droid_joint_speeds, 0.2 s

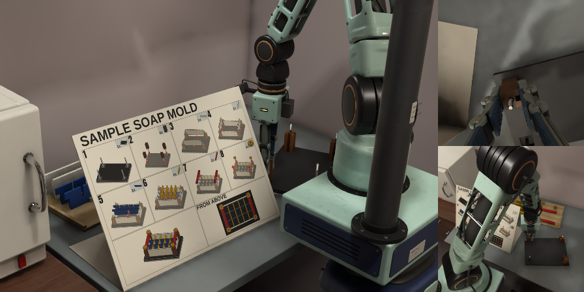R joints 38 29 21 130 -24 25 -20, 369 -118 67, 0 0 -100, 39 -92 -1, 23. Torso joints 426. Base. Camera -543 996 796, 62 -65 -43, -71 -70 3

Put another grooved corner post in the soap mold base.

[-0.03, 0.04, -0.04, 0.00, -0.02, -0.04, 0.04, 0.91, 0.000, 0.000, 0.000, 0.00]
